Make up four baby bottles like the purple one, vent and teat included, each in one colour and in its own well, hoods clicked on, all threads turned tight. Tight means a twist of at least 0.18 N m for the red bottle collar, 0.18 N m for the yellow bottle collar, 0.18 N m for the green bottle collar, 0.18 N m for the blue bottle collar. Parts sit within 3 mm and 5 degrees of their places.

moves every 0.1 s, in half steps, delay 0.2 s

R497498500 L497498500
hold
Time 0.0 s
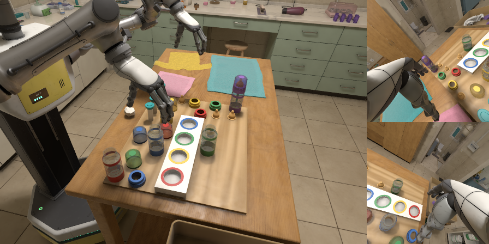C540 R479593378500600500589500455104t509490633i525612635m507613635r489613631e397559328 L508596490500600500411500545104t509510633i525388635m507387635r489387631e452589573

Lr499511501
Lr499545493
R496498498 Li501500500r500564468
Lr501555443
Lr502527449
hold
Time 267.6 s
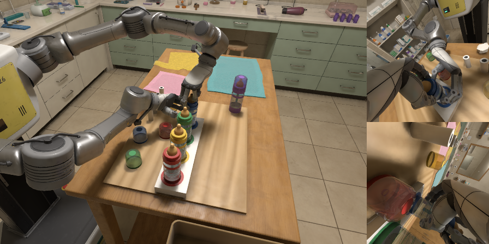C540 R509640430589539477517518597047t513517634i524581635m506579635r489576632e424602339 L510623430499600498564502577046t513481634i524419635m506418635r488453560e454570490

Rt498543486 Lt502457485
Rt498533492i499481496m500489497r501493498 Lt501467490i499517496m501516495
R496496498500496500500t499512498i500493499m500496499r500498500 L496498498502508499500t500488498i500506499m500506499
Rt500499500i500501500m500501500r500501500 Lt500501500i500499500m500500501
Lm500499500
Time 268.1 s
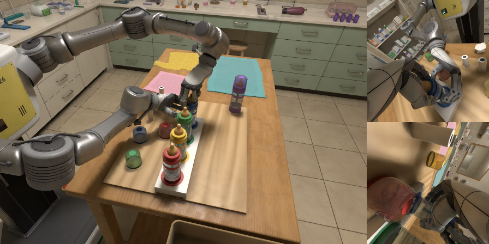C540 R508640430589539477517518597048t513517634i524582635m506580636r489577632e424603339 L510623430499600498564502577046t513481634i524419635m506418635r488453560e454570490

Rt500499500r500501500 L497498500500502500500i500499500
R497498500498496501500i500500499m500501500r500501500 Lt500499500i500499500m500499499
R493496501t500498500i500502500m500503500r500503500 L496494498t500502500i500497500m500497500
R471486504t499495500i500507500m500507500r500508499 L496476498t499506499i500493500m500493500r500501503
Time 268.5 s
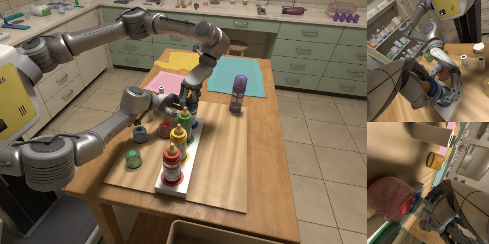C540 R508640430590539479516518597052t513514634i524584635m506581636r488578632e424602338 L510623430499600498566502575051t513484634i525417635m506416635r488453560e455570490

R447476506t499493500i500511500m500509499r500513499 L495454497500500497500t499509499i500491500m501491500r501503506e501480489
R430466486t499493500i500511500m500511499r500515499 L488430495500492497500t499508500i501490500m501490500r501503507e492468499
R428462459t499493500i500510500m500511500r500514500 L477416491500482497500t499506500i501491500m501491500r501502507e483460514
R440466427r500508500 L467434486499474496500i501495500m500495500r500501505e473466533
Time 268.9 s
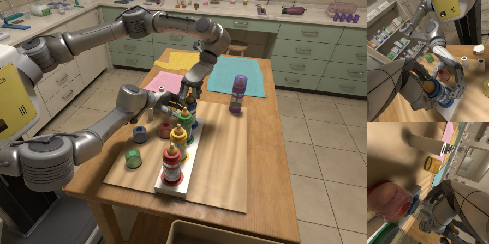C540 R501637431590539479515518597066t512509634i524592635m506589635r488588632e424599334 L510617430500600498566501576065t512490633i525410636m506409635r489455564e453566490

R456474403i500502500m500504500 L463466484499468496500i500499500m500499500e468476546
R467478391i500499500 L460500484499464496500m500502500r500500502
R470478389 L459520483498462494500
R469478390500502503500 L457536484498462494500
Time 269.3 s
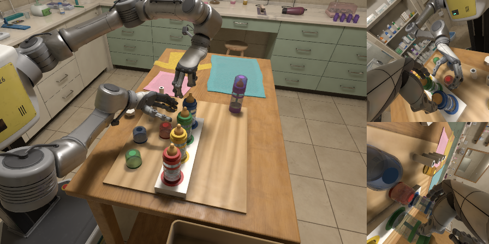C540 R490630415590539480514518597079t511503634i524599635m506598635r488599632e420595314 L503606427504600499549499587075t511494634i525404636m506403635r489457570e446559500

R467476391e451474400 L457546484498462494500e485504529
R466478390501500502500e442472402 L457556484498462494500e470500542
R466478390t500501500 L457562484498462494500e472500538
R466476390 L459572486498464494500
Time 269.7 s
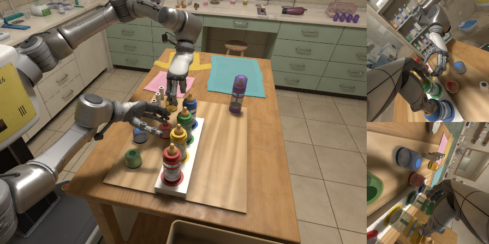C540 R482625389590540480514517598079t511503634i524598635m506598635r488599632e409590292 L494617423508600500519498598074t511495634i525404636m507404635r490457571e439559511

R469478390 L464584486498468494500
R469478390500502503500 L472578489498478494500
R469478390 L484560493497490497500
R466476390 L492534497499496498500
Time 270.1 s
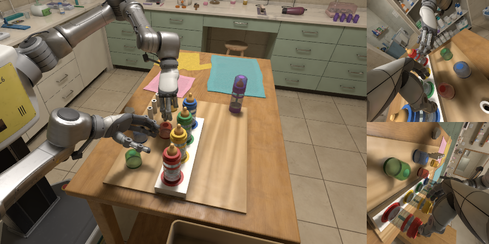C540 R476621369590540481514517598078t511504634i524598635m506598635r488599632e392585273 L488631421511599501497499600074t511495634i525404636m507404635r490457571e435561516

R466476390 L496512498
R466478390501500502500
R466478390e390460455
R467478391e391454465
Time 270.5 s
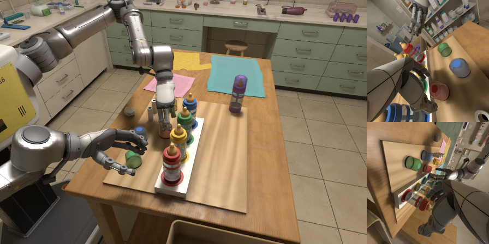C540 R469616346589541480514517598078t511504634i524598635m506598635r488599632e370579259 L487637420512599501494500600074t511495634i525404636m507404635r490457571e436562516

R469478397
R474480414
R481486438501502502500
R490492467
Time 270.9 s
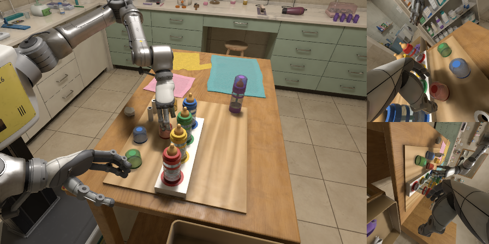C540 R462612324589541481513516598078t511504634i524598635m506598635r488599632e348570253 L487637420512599501494500600074t511495634i525404636m507404635r490457571e436562516

hold
hold
hold
hold
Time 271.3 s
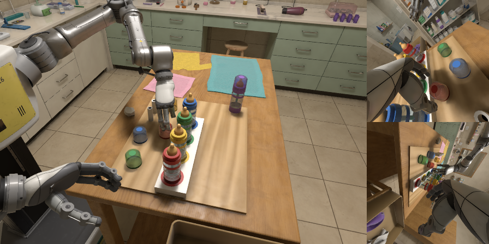C540 R461611318589542481514516598078t511504634i524598635m506598635r488599632e344568253 L487637420512599501494500600074t511495634i525404636m507404635r490457571e436562516

hold
hold
L498498501
hold
R498498501
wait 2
L497518503t501495500i500503500m500503500
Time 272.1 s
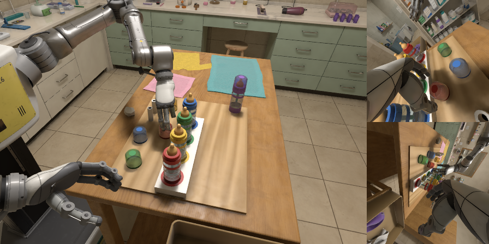C540 R461611318589542481514516598078t511504634i524598635m506598635r488599632e344568253 L487637420512599501494500600074t511495634i525404636m507404635r490457571e436562516

L496536501t501494500i500504500m500505500e511508491
L497542500t501494500i500504500
L499538498t501495501i500504500m500505500
L497532500t501495501i500504500m500505500
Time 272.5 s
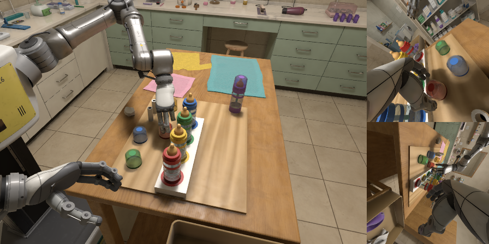C540 R461611318588542481514516598078t511504634i524598635m506598635r488599632e344568253 L487643420512599501494499600065t512489634i525408636m506408635r490457571e437563515

L497522500t501496500i500505500m500505500
L498510501t501497500i500505500m500505500
Lt501497500i500505500m500505500
Lt501496500i500505500m500505500
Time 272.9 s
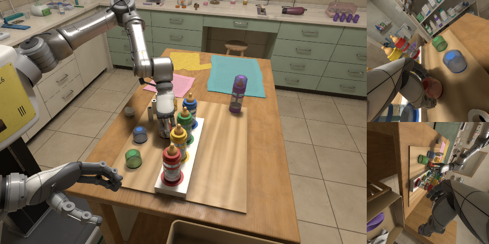C540 R461611318588542481514516598078t511504634i524598635m506598635r488599632e344568253 L487649420512599501494499600055t513484634i525413636m506414636r490457571e438566514

Li500505500m500505500
Lt500501500i500505500m500501500
Lt501489498i500505499m500505498r500500499
Lt502476495i499509498m500510497r500500497
L497494500t503466491i499513497m500514495
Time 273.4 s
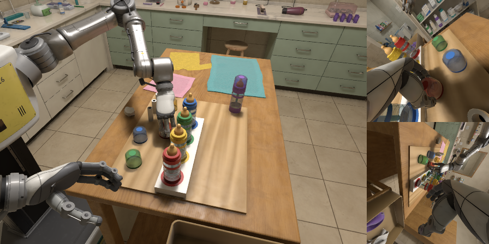C540 R461611318589542481514516598078t511504634i524598635m506598635r488599632e344568253 L487649420512599501494500600050t513484634i525418636m506418636r490457571e438566515

L497470500t502469492i499514497r500500497
L499440498t502469492i499517497m500517495r500500497
L499410493t502471493i498517497r500500497
L500394484t502471493r500500497e492462491
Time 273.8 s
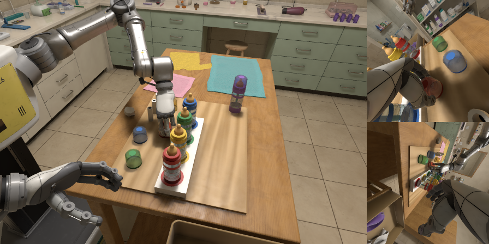C540 R461611318588542481514516598078t511504634i524598635m506598635r488599632e344568253 L487645420512599501494500600044t514479633i526418635m507419635r490457568e437564515

L501392467503500500500t502470492i498515497m499515496r500499497e503456473
L505398451506500500500t502469492r500499497
L508406435507500502500t502469492r500499497
L510412426508500501500t502469492
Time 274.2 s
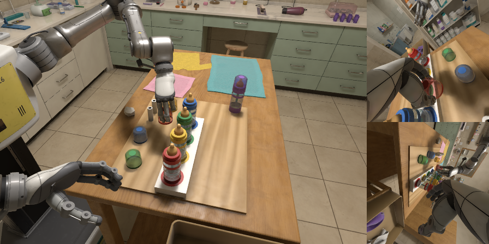C540 R461611318589542480514516598078t511504634i524598635m506598635r488599632e344568253 L488621414512599503494498600043t514480634i526420635m507421635r490456563e437555511

L509424416508500501500t502469492r499499498
L510438407508500501500t502469492e537462402
L510454399510500499500t502469492r500498499
L511472393511500498500t502469492
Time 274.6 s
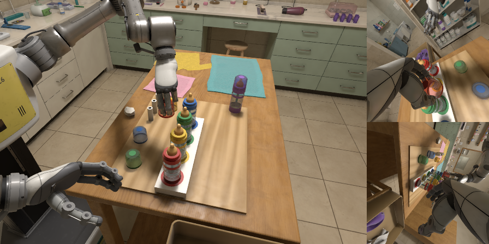C540 R461611318588542480514516598078t511504634i524598635m506598635r488599632e344568253 L490606399511599508494492600043t514480634i526420635m507421635r489455561e444548494

L513488389510500499500t502469492
L514498390510500499500t502469492e527494372
L513512399510500499500t502469492e519502378
R497498503 L511522414509500498500t502469492e515512395
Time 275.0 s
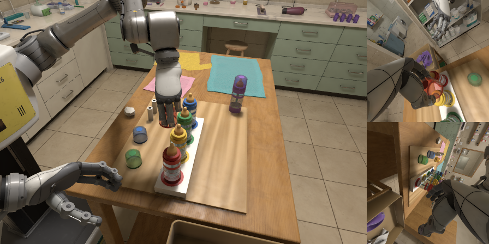C540 R461611318588542480514516598078t511504634i524598635m506598635r488599632e344568253 L493601376510598516495484599043t514479634i526420635m507421635r489453560e451544468

L505540451t502469492e513522439
L501550486t502470492e511524480
L501536507t502470492
Lt502469492
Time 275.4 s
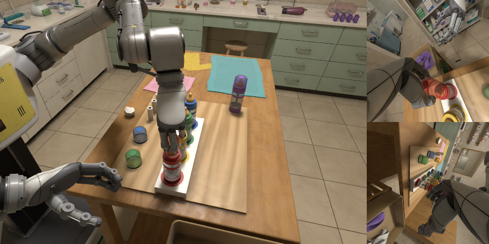C540 R461611317589542481514516598078t511504634i524598635m506598635r488599632e344568253 L495607360511597522494478597043t514479634i526420635m507421635r489453560e453547454

Lt502469492
Lt502469492
Lt502468492
L500502503t502468491
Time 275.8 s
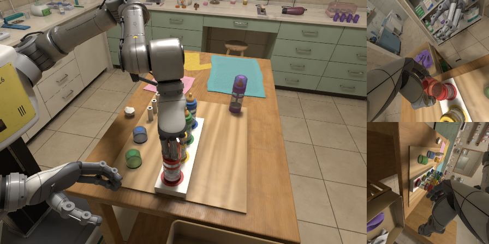C540 R461611318589542481514516598078t511504634i524598635m506598635r488599632e344568253 L495610361511597521494479598045t513481634i526419635m507420635r489453560e454548455

L501504502t502468491
L500506503t502468491
L500506503t502467491
L498506504t502467491
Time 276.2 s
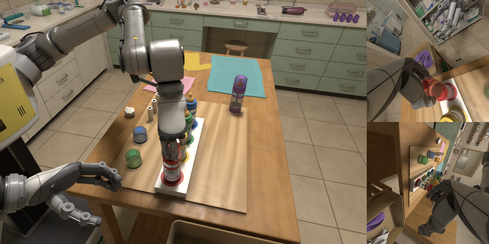C540 R461611318589542481514516598078t511504634i524598635m506598635r488599632e344568253 L495611361511597521494479598046t513481634i526419635m507420635r489453560e454548454

L497506505t502467491
L497504508t502467491
L498500510498498501500t502467491
L498500513496498501500t502467491
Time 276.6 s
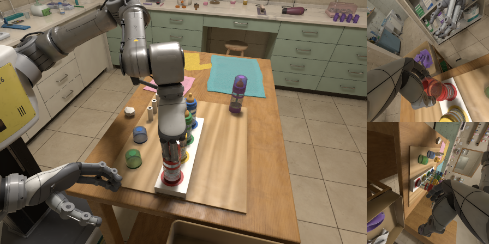C540 R461611318589542481514516598078t511504634i524598635m506598635r488599632e344568253 L495613361511597521494479598046t513481634i526419635m507420635r489453560e454549455

L498500513492500499500t502467491
L497502515486500499500t502467491
L497504515480500499500t502467491m500515495
L498506513477500498500t502467491
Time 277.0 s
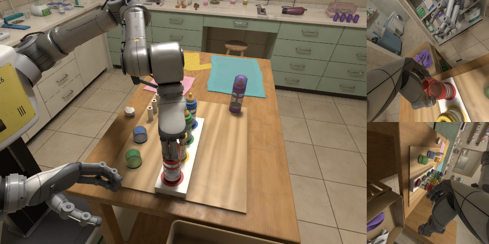C540 R461611318589542481514516598078t511504634i524598635m506598635r488599632e344568253 L495613363511598517494483598046t513481634i526419635m507420635r489453560e454550461

L498508510480500499500t502467491
L500508506487500500500t502467492
L500506503493500501500t502467492
Lt502467492
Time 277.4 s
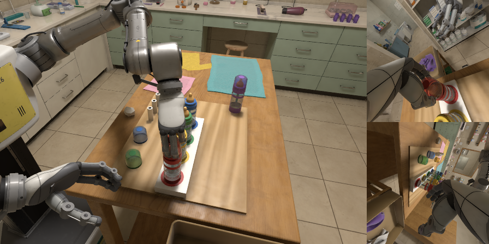C540 R461611318589542481514516598078t511504634i524598635m506598635r488599632e344568253 L495615364512599502493498600046t513481634i526419635m507420635r489453560e455553469

Lt503467491
L497498503t503467491
Lt503467491
Lt503467491
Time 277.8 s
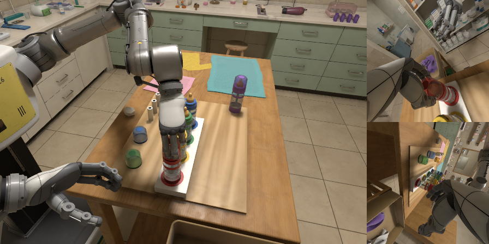C540 R461611318589542481514516598078t511504634i524598635m506598635r488599632e344568253 L495615364512599501494500600046t513482634i526419635m507420635r489453560e455553469

Lt503467491
Lt503467491
L498500504t503467491
Lt503467492
Lt503467492
L498498501t503467491
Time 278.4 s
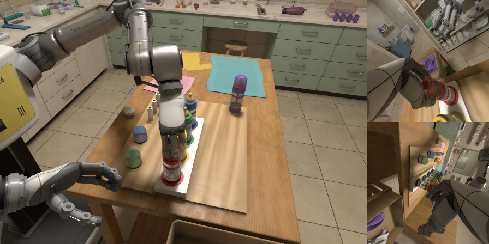C540 R461611318589542481514516598078t511504634i524598635m506598635r488599632e344568253 L495615364512599501494500600046t513482634i526419635m507420635r489453560e455553470

Lt503467491
L498504501t504461488i498519496m499518495
L497514503t504459487i498520495m499519494e503504495
L497520503t504459487e503506495
L497526503t504459487e505512496
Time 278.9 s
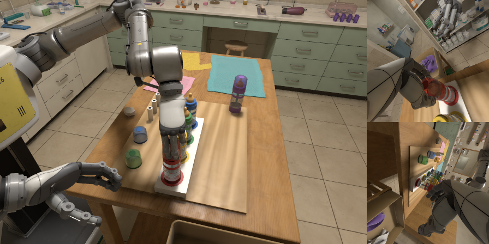C540 R461611318589542481514516598078t511504634i524598635m506598635r488599632e344568253 L495616364513599501494500600046t513481634i526419635m506420635r489453560e455553469

L500530503t504460487e506516495
L500534503t504460487
L498534504t504460487
Lt504459487
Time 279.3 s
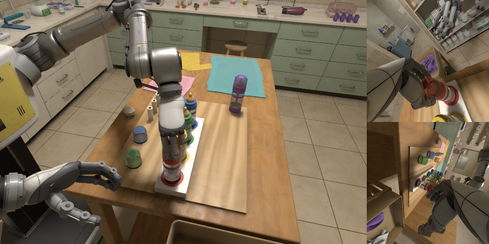C540 R460611318589542481514516598078t511504634i524598635m506598635r488599632e344569253 L495617364513599500494501600046t513481634i526419635m506420635r489453560e455554469

L498526504t504459487
L498516504t504459487
L498508504t504459487
L498500504t504459487
L498498504t504459487
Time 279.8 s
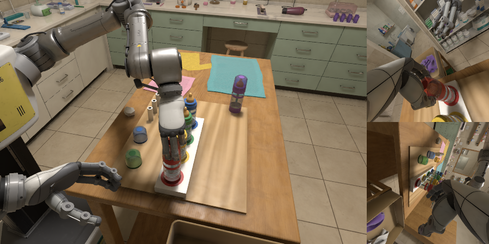C540 R461611318589542481514516598078t511504634i524598635m506598635r488599632e344569253 L495617364513599501494500600046t513482634i526419635m506421635r489453560e455554469

Lt504459488
L495498504t504459488m500519494
Lt504459488
Lt504459488
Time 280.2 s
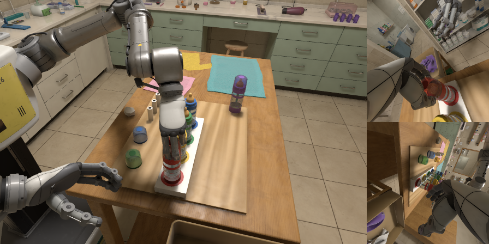C540 R461611318588542481514516598078t511504634i524598635m506598635r488599632e344568253 L495616364512599501494500600046t513481634i526419635m506420635r489453560e455553469

Lt503465490i498517497m499516495
L500500503500502500500t501485497i499507499m500507498
Lt500501500i499500500m500501500
Li500499500m501500500
Lm500499500
